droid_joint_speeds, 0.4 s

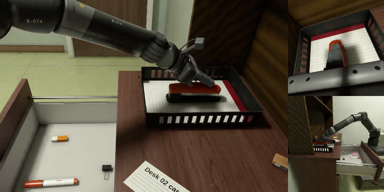R joints -25 49 -9 68 -62 22 -98, 909 218 308, 83 -12 -54, -15 -99 -1, 0. Camera 550 -349 720, 20 77 -60, 97 -22 4

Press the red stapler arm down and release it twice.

[-0.01, 0.01, -0.01, 0.00, -0.01, 0.01, 0.01, 1.00]
